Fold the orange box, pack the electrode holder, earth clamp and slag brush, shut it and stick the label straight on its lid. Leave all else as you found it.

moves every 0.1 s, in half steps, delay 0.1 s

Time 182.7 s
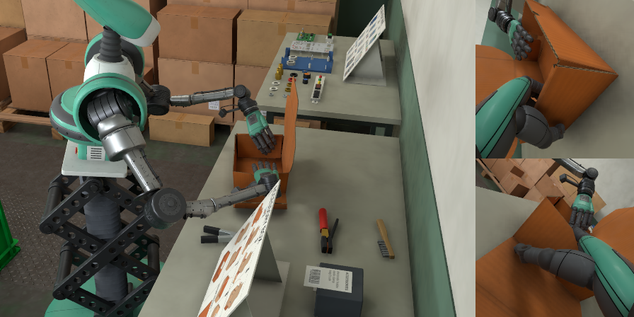C529 R523741636511590543484459590089t586545597i526644597m504653602r482645597l459626581e454700552 L527733700553585499502501600028t513472623i520428625m504430625r487431622l472433610e425704738

Rt499507498l500502497
Rt498507500l500503496 Lt500494498i500502499
Rl500503495 Lt500494498
Rl500501497 L498500499
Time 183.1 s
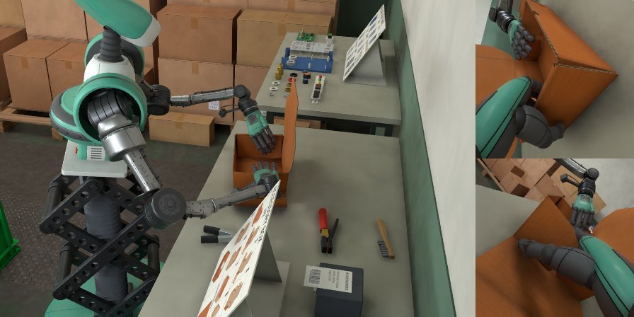C529 R523741636511590543484459590081t585553595i526643597m504653602r482645597l459629577e453700552 L527733700553585499502501600027t513471623i520428625m504430625r487431622l472433610e425704738

Rl500498503 Lt502500501i501499501r501501499l501497500
Rl501493509 Lt503498500i501501500m500502499r501503499l501499500
Rl501494508 Lt503494500i500504500m500503499
Rl501495507 Lt501493499
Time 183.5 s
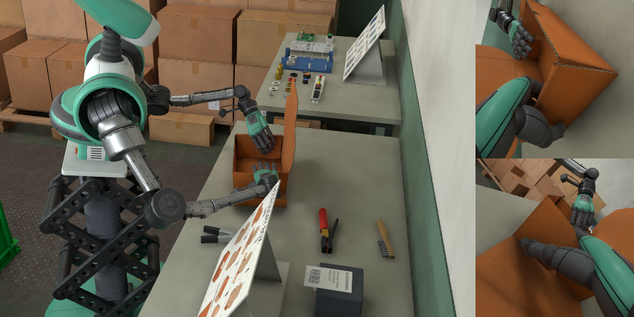C529 R523741636511590543484459590080t585554595i526643597m504653602r482645597l460623584e453700552 L527733700553585499502501600027t515471624i521428625m504431625r488433621l472432610e425704738

Rl501496505 Lt500494499
Rl501497505 Lt500496499r500502500l500502500
R500500500l500498502 Lt500498500i500501500m500502500
Rl499501499 Lt500499500m500501500
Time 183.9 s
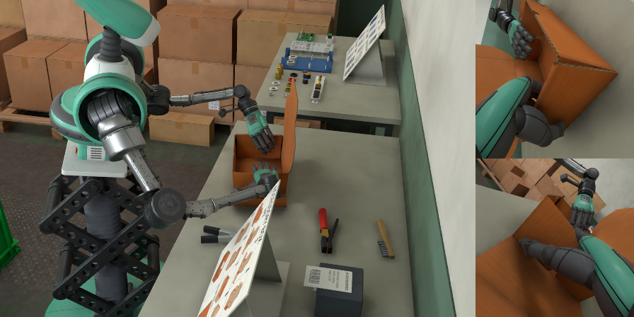C529 R523741636511590543484459590079t585554595i526643597m504653602r482645597l461620589e453700552 L527733700553585499502500600025t514470624i521429625m504432625r488435621l472433610e425704738

R497500500l499504495 L500500500t499500500i501500500
R496498499l499506492
R496498499l499505493 Lt500501500
Rl500502497
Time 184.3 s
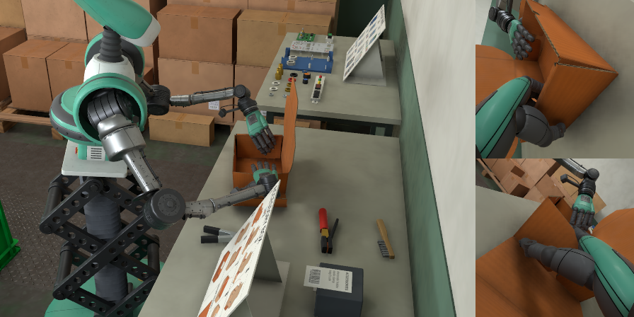C529 R522740636511590543484459590079t585554595i526643597m504653602r482645597l459625582e453700551 L527733700553585499502501600027t514472624i521429625m504432625r488436621l472434610e425704738

Rl500499502 Lt501500500i499500500
Rl501497504 L500500500
hold
hold
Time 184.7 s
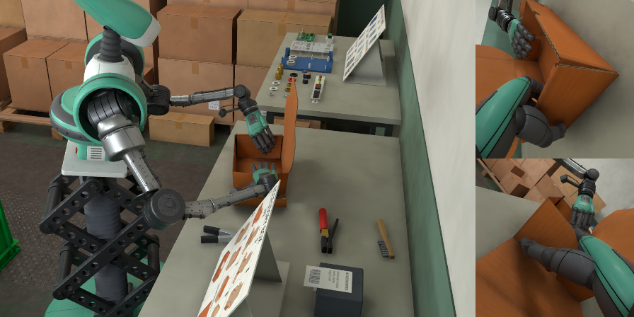C529 R522740636511590543484459590079t585554595i526643597m504653602r482645597l460623585e453700551 L527733700553585499502500600028t514473624i521428625m504432625r488436621l472434610e425704738

L499500502
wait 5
R496496499
hold
hold
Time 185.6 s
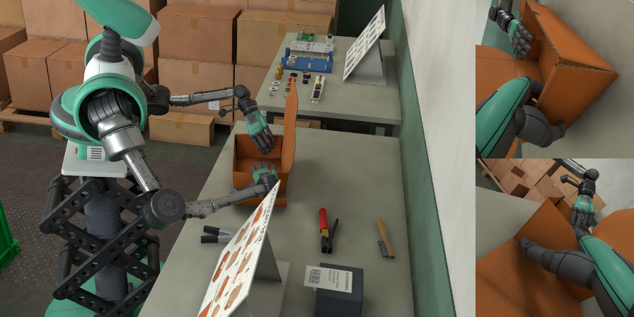C529 R522740636511590543484459590080t585554595i526643597m504653602r482645597l460623585e452700551 L527733700553585499502501600028t514473624i521428626m504432625r488436621l472434610e425704738

hold
Lt500494499i500502500
L500500503t501481494i500509498m500505499
Lt503468487i500517495m501508497
Lt504464482i500520493m501511496
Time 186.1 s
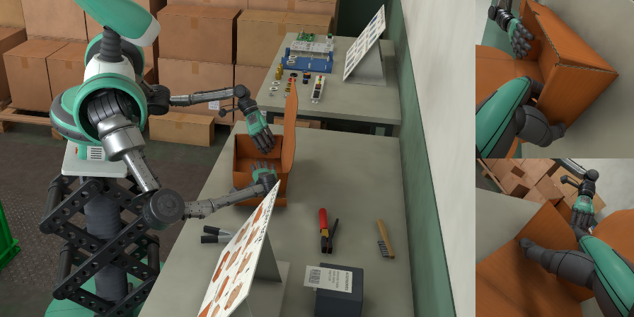C529 R522740636511590543484459590080t585554595i526643597m504653602r482645597l460623585e452700551 L527733700553585499502500600021t514468623i521430625m504432625r488435621l472434610e425704738

L500500500498500499500t504467484m501511496r500505499
R498502499 L500500503490500500500i499520494m500512496r500506498
Rt499499501 L499500504480500500500m500512496l500501499
Rt496499503 L500498507474500500500t503470486m500512497r501506498l500502499
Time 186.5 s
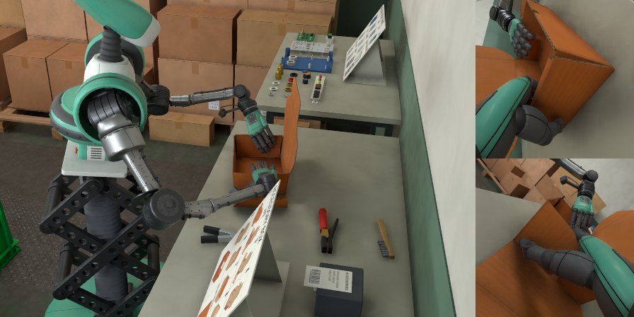C529 R522740635511590543484459590080t585553595i526643597m504653602r482645597l460623585e452700551 L527733700553585495502505600012t514462621i521435624m504436624r487437621l472434610e424705737

Rt494498505 L500498507472500501500i500515495m500511497l500503500
Rt493499506 L501498506470500502500i500512496m500510497r501507498l500502500
Rt494499505 L501498506472500501500t504474487i500513496
Rt495500504 L501498506472498501500i499512496m501510496l501505499
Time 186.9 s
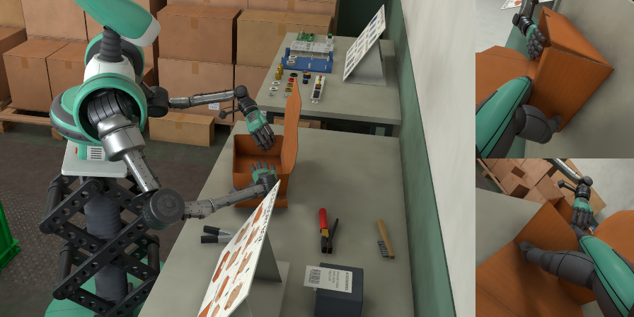C529 R522740635511590543484459590083t580550600i526643597m504653602r482645597l460623585e452700551 L527733701552582478502525597004t513459621i521441623m504439625r488436621l472432610e424706736

Rt495500503 L499500504474498500500i500510496
Rt496499503 L500498503t506471485m501508496l500506499
Rl500500501 Li500508497m500507497l499506499
Li499507497r500508497
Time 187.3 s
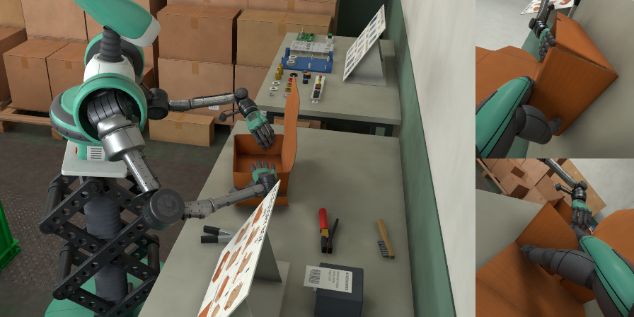C529 R522740635511590543484459590083t577551603i526643597m504653602r482645597l460623585e453700551 L527733702552580470501534594004t512461622i521443623m505441624r488437621l473431610e423707735

Rl499499502
hold
Rl499502497
hold
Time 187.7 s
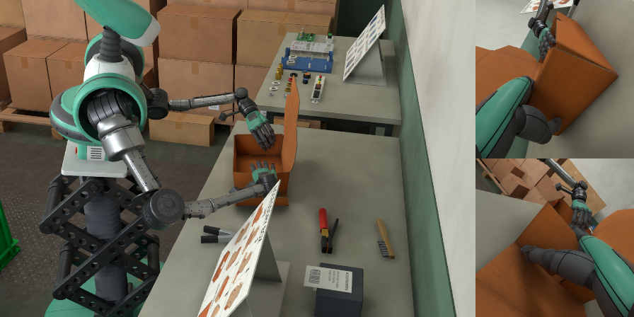C529 R522740635511590543484459590083t576551603i526643597m504653602r482645597l459623586e453700551 L527733702552580470501534594004t511461622i520443623m504440625r487437621l473431609e423707735

Lt508470485
L500498500
hold
L501498498
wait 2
R502504501500500497500 L499500492527500498500t508472486i500506498m500506497r501508497l500505499
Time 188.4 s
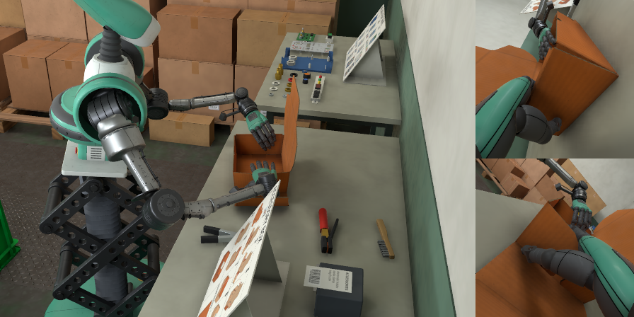C529 R522740636511590543484459590083t576551603i526643597m504653602r482645597l459625583e453700551 L527733702552580470501534594004t512461622i520443623m504440625r487437621l473431609e424707735

L499502484557500498500t504487495i500503499m500503499r501504499l500502500
R500502500l501498503 L499498482552502497500t499501500i500501500m500501500r500499500l500498500
L498498486531502499500t498502500i500500499m500499500r500497500l500495501
Ri501500500l501498502 L499498492513500500500t498502500i500499500m500498500r499496501l500496500
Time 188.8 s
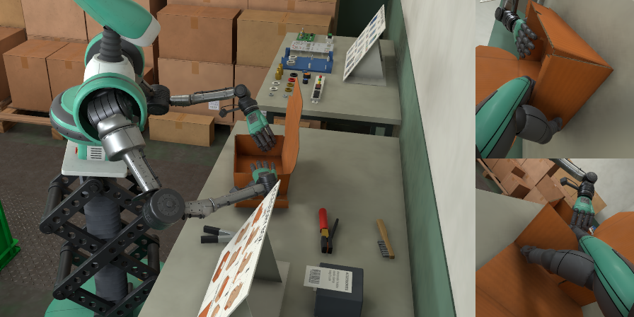C529 R522740635511590543484459590084t576550604i526643597m504653602r482645597l460624585e453700551 L527733700553585497502502600008t512464623i520441623m504440625r487437621l473431609e425704738

Lm500497500
Lt500499499i500499500l500501500
Li500501500l500502500
Li500502500r500501500
Ri499500500 Lt501498499i500503500
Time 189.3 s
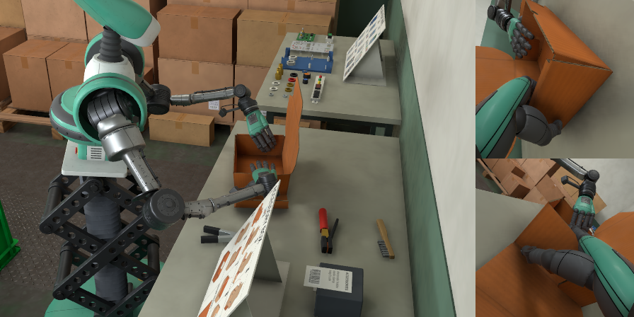C529 R522740635511590543484459590084t576550604i527643597m504653602r482645597l460623585e453700551 L527733700553585499502500600011t511465622i520442623m504437625r487435622l473431609e425704738

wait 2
L499500502t501497499
L499502502i500502499
hold
Lt500497499
hold
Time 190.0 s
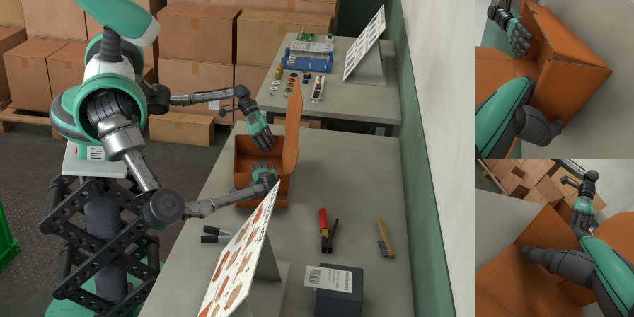C529 R522740635511590543484459590084t576550604i526644597m504653602r482645597l460623585e453700551 L527733700553585499502500600010t512465622i521443623m504437625r487436622l473431609e425704738

Lt500496499
Lt504506502i500493502m500504500r501505500l499505500
L499498502
Lt503506502m500504500r501506500l500505500
Li500497501m500504500r500505500l500506500
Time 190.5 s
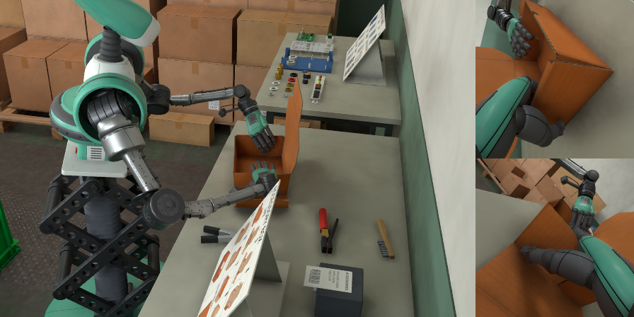C529 R522740635511590543484459590084t576550604i526644597m504653602r482645597l460623585e453700551 L527733700553585499502500600016t515470624i521436625m504441625r488441622l472436609e425704738

Lm500504501r500505500l500506500
Lm500502500r500506500l500506500
Lt501486496i500507498m500503498r500501499l500502500
Lt503472490i500515495m500506496r500499499
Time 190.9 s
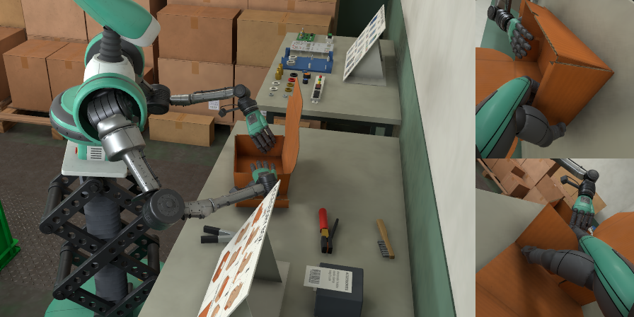C529 R522740635511590543484459590083t575550604i526644597m504653602r482645597l460623585e453700551 L527733700553585499502500600014t515469624i521436625m504444625r488445622l473442609e425704738

Lt505462482i499521492m501509495r500499499l500501500
R500502500 Lt504468484i499515494m501510495r501506497l500501500
L500500497494500501500m501512495l500502500
L500500500486500499500m500513494
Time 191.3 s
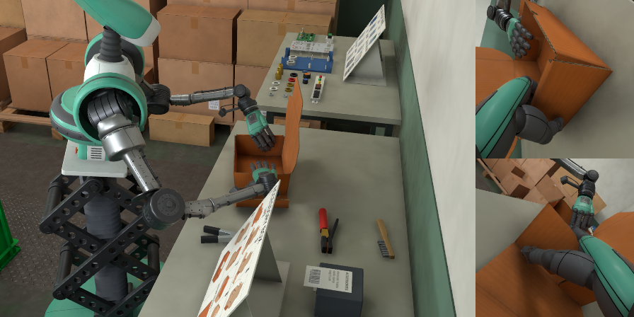C529 R522740636511590543484459590084t576550604i526644597m504653602r482645597l460623585e453700551 L527733700553585498502501600004t515462622i520444623m505444625r488443621l472443609e425704738

L499500504477500500500t505469484i501513494
L500498507472500501500l501503499
L501498508470498500500
L502498507470498500500
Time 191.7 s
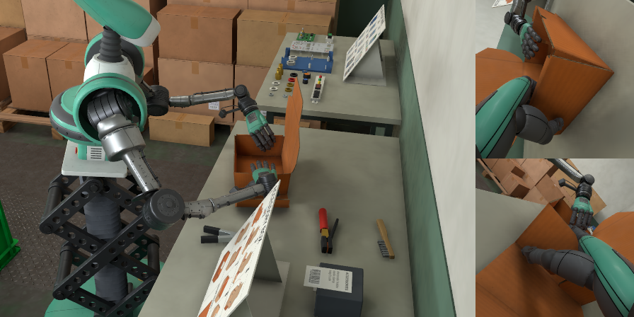C529 R522740635511590543484459590083t575550604i526644597m504653602r482645597l460623585e453700551 L527733701553583483503518598004t514463622i522445623m503444625r488442622l472440610e424705737

R499502502 L502498507472498501500
L502498507472498501500i498511495r501509496l501508498
L501500506477496500500
Rt498498502i501500500 L500500503484496501500
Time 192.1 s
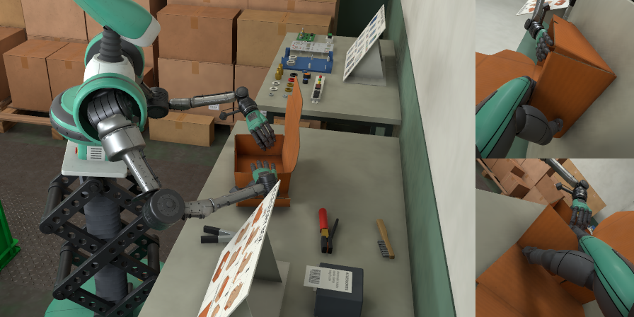C529 R522739636511590543484459590083t574551605i526644597m504653602r482645597l460623585e453700551 L527733701552580470503534594004t513464622i521446622m503444625r488441622l473435611e424707735

hold
Ri502500500 Lt509467484i500509496l500511497
Rt499498502
hold
Ri499499500
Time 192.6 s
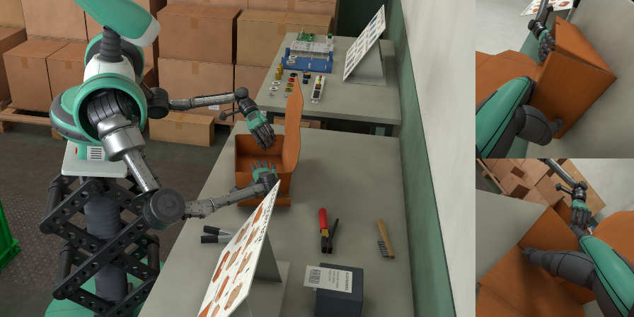C529 R522739636511590543484459590083t572550606i528644597m504653602r482645597l460623585e453700551 L527733702551580469503534594004t513464622i521446622m503444625r488441622l473435610e424706735

L503500500500498497500t505482494i499505498m501506497r500505498l500505499
L501500498512498497500t499500500i499500500m500501500r500501500l500500501
R499502502 L501502498520498497500t500501500i500499500m500499500r500499500l500499500
L500508497521498499500t500502500i501499500m500499500r500498500l500498500
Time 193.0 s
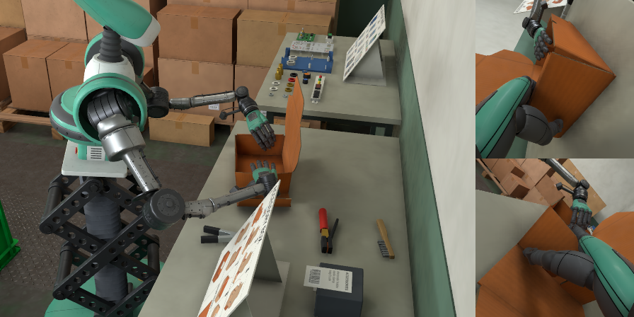C529 R522739636511590543484459590083t572550606i527643597m504653602r482645597l460623585e453700551 L527733702552582477503525597007t513465623i520444623m503443626r487440623l473435611e424706736

Ri500500501 L498514499517498498500t500502500i501499500m500498499r500497500l500497499
Ri499498504 L498520499t500502500i500498500r500497500l500496500
Ri499496506 L499522502503500500500t500502500m500498500
R500502500i499497504 L499528502t500501500m500499500
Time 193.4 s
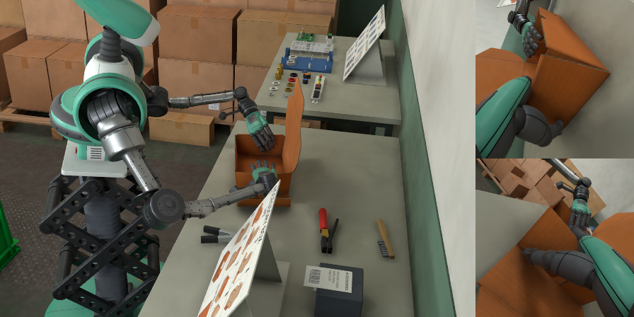C529 R522739636511590543484459590082t572550607i526641600m504653602r482645597l460623585e453700551 L527735702553583484502518598011t513468623i521442623m503441625r487437623l473431610e423706737

Ri499500500 L499530502t501501501i500498501m500496500r500498499l499500499
Ri500504495 Lt502501501i500497501r500499499l499502499
Ri501505494 L501524506i500498501m501497500
Ll500501500
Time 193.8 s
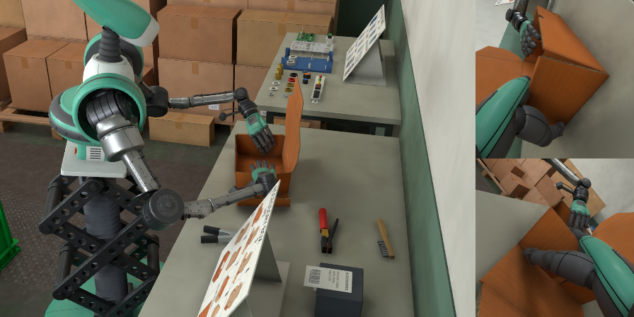C529 R521739635511589543484459590083t572551607i526643597m504653602r482645597l460623585e453700551 L527736701552584485501517599016t514469624i521439624m503437625r487436622l472432609e424706737

hold
hold
R499474494 Lt501497501i500501501m500505500r500505500l500505500
R497446490i501501499 Ll500506500
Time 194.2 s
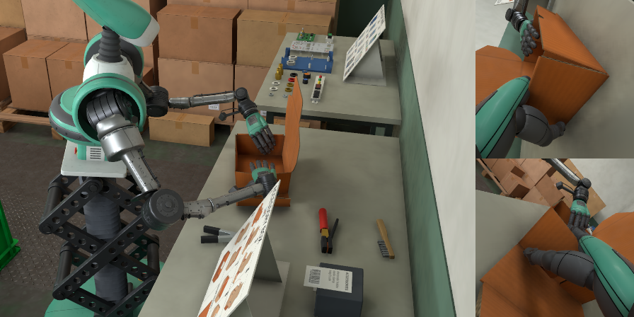C529 R521738635512590543484459590084t572550607i527645596m504653602r482645597l460623585e452700550 L527736702552584485501517599016t514469624i521439625m504437626r487437622l473433610e424706737

R499428492500500500500t500499501i500500499 Lt501501501i500502501m500506500r500505500l500506500
R500432497 Lt501502500i500504501m500506500r500505500l500506500
R502458501 Li500505500m500506500r500505500l500506500
Ri500499501 Li500506500m500506500r500505500l500506500
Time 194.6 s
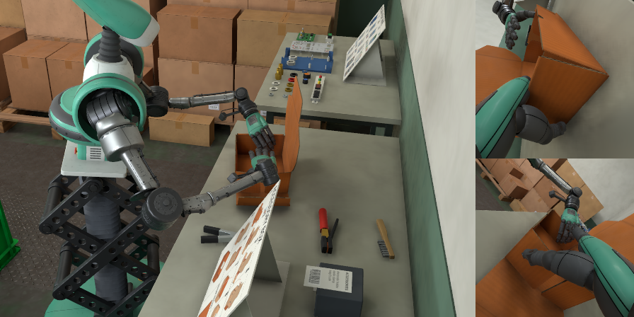C529 R521725634512590543484459590086t572548608i527645595m504653602r482645597l460623585e453696546 L527736701552584485501517599011t515470625i521443626m504445626r487443622l473441610e424706737

R503500502i500499502 Lt500497499i500506499m500502499r500506500l500502499
L502502501500500500500t500490498i500504499m500502499r500502499l500502499
Lt501484496i500505497m500503498r501503499l500503499
Lt502480494i499506497m500504498r501504498l500501500
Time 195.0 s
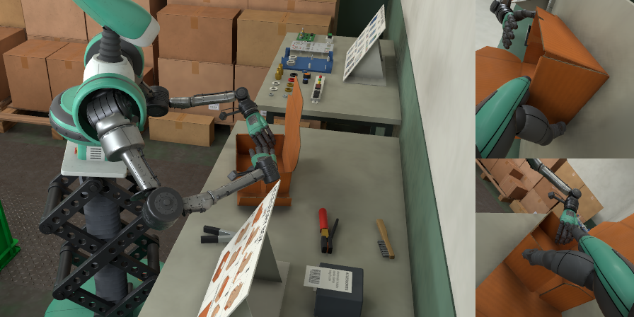C529 R521725634512590543484459590085t572549608i527644597m504653602r482645597l460623585e453696546 L527736702550585485501517599006t515469625i521448625m504447626r487446622l472443609e424705737

Lt502482494r501503499l501501500
Lt502481494i499507497m501506497l501502500
hold
R503502500 L500510500l500502499
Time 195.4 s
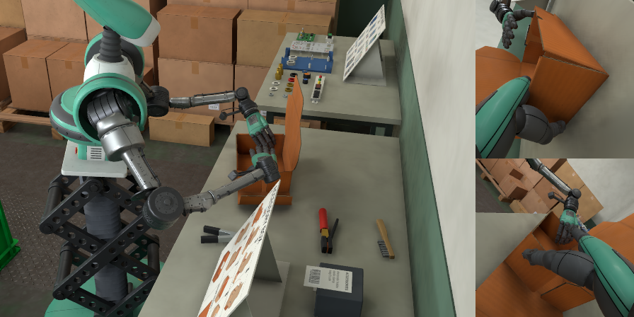C529 R521725634512590543484459590085t572549608i527644597m504653602r482645597l460623585e453696546 L527736702551585485501516599005t515468625i520449624m504447625r488446622l473444610e424705737

R503504500 L499520502498502496500m500505498l500503499
R503504500 L496522502i500506498
L497522500
hold
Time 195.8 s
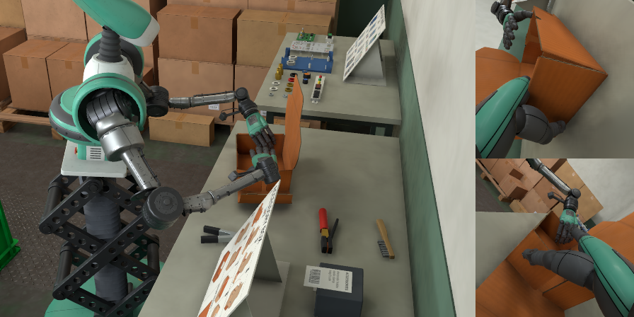C529 R521725634512589543484459590085t572549608i527644597m504653602r482645597l460623585e453696547 L527736702551584485502517599005t515468624i521449625m504448625r488446622l472444609e424705737

hold
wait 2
R503500502
R505500504 L499522502
hold
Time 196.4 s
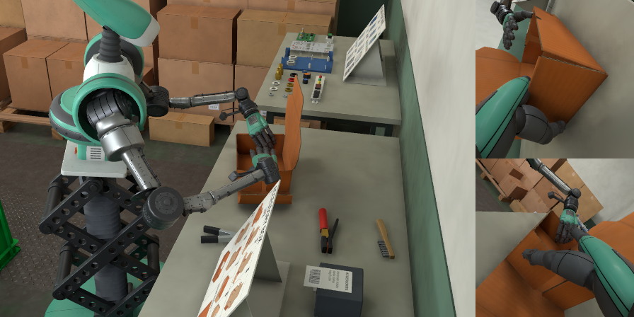C529 R521725634512589543484459590085t572549608i527644597m504653602r482645597l460623585e453696547 L527736702551584485502517599005t515468624i521449625m504448625r488446622l472444609e424705737

hold
R503472467498506503500t497498502i499495506m500492508r502492508l502497504
R503444434497518508500t482488511i495457527m500446523r505455524l511479519
R505442425493538515500t462480516i494445528m500442522r505452523l512474521 L497522500
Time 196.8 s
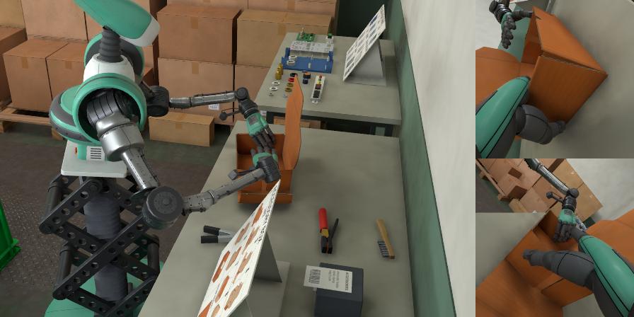C529 R522720627512590541490460591076t567546611i525634607m504639614r484632608l463618591e451693542 L527736702551584485502517599005t515468624i521448625m504447626r488446622l472444609e424705737

R502462438490558523500t448478513l509478516
R503474447488568529500i499475504r501483502l503489506
R505476448488570529500t478476501i500487500m500491500r500488500l501495502
R505476448487570530500t493485500i500489500m500488500r500488500l501494503
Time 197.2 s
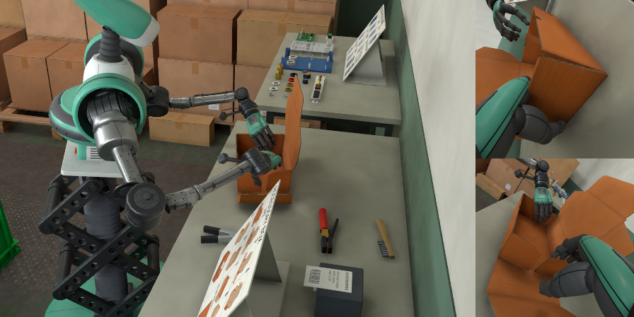C529 R522713614511595529537469588052t517522625i521585625m504593625r487592621l472593608e443681528 L527736702551584485502517599005t515468624i521449625m504447626r488446622l472444609e424705737

R506476446487570530500t498494499i500488500m500488500r500487500l501491501
R506478446488570529500t500505499i500488500m500488500r500488500l500488501
R506480446488570529500t500509500i500495500m500488500r500488500l500489500
R505490451488568526500t500509500i500496500m500488500r500495500l500489500
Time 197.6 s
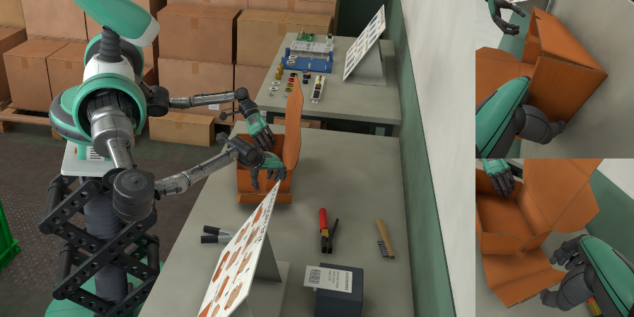C529 R522709603503598518579487560042t515518624i521571625m504578625r487576621l472580609e440668522 L527736702551584485502517599005t515468624i521449625m504447626r488446622l472444609e424705737

R506504456489564524500t500508499i500495499m500499499r500494500
R504534472492552517500t500499500i500498500m500499500r500498500l500499500
R501562488495538509500t500501500i500499500m500499500r500497500l500498500
R498578499499528504500t501513497i500494499m500493499l500499500
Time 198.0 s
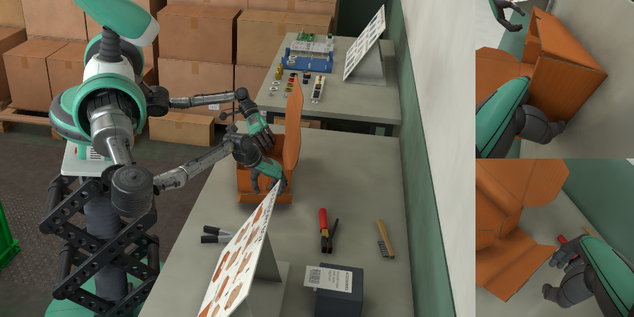C529 R522714596497599513596500528034t515522624i521569625m504573625r487572621l472574609e440669522 L527736702551584485502517599005t515468624i521449625m504447626r488446622l472444609e424705737

R499574502500524500500t500501500i500501500m500499500
R499552517498518499500t500504500i500499500m500499500
R499526534497512500500t500493502i500504501
R500506546497508500500
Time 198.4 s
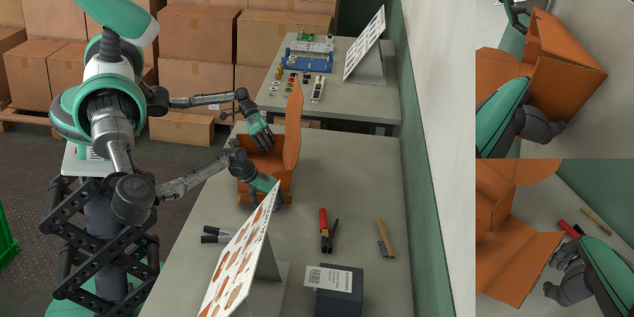C529 R522725599498599513599500514027t515527624i521568625m504571625r487571621l472573609e441677526 L527736702551585485502517599005t515468624i521449625m504448626r488446622l472444609e424705737

R500502546497506500500t500497500i500502500
R501520538i500502500
R500540526497502500500
R502554514496502499500
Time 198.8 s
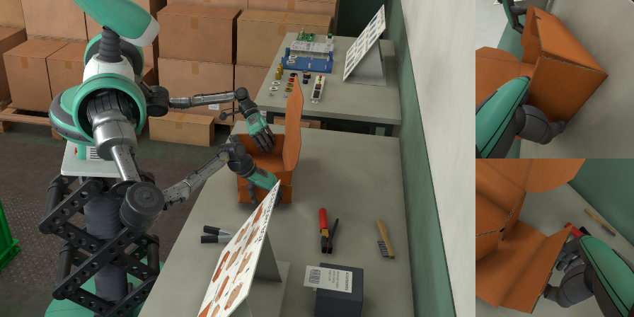C529 R521729606498599512599500511031t515524624i521570625m504570625r487571621l472573609e444685531 L527736702551585485501516599005t515468624i521449625m504448626r488446622l472444609e424705737

R501552508
R501536506
hold
R502502501
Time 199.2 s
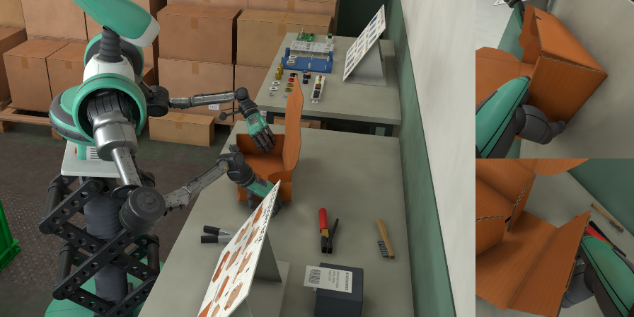C529 R522736607499599511599500510031t515524624i521570625m504570625r487571621l472573609e443688533 L527736702551584485502517599005t515468624i521449625m504448626r488446622l472444609e424705737

hold
R500502503
R498504509
R495506516e505504506
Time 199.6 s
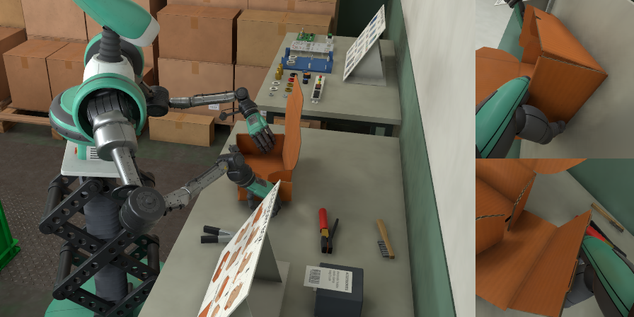C529 R521737607499599511599500510031t515524624i521570625m504570625r487571621l472573609e443689533 L527736702551584485502517599005t515468624i521449625m504448626r488446622l472444609e424705737

R494506521502498501500
R497502520506496502500
R501496516510492503500
R504486511512488501500
